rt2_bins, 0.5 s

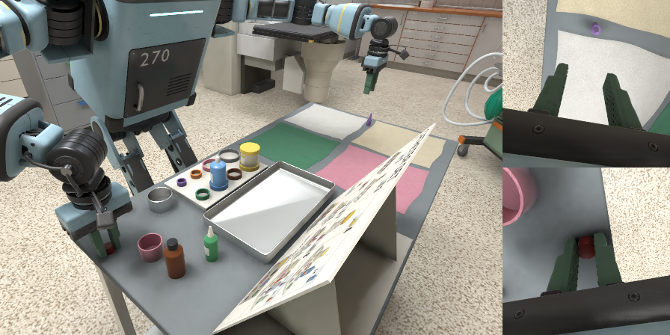R 369 -400 17, -1 0 -100, -1 -100 0, 19. L 514 576 135, 0 0 -100, -1 -100 0, 40. Base. Camera 837 -552 472, -51 67 -54, 78 62 3

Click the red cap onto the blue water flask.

0 128 128 128 128 128 128 255 128 128 128 128 128 128 162 128 128 128
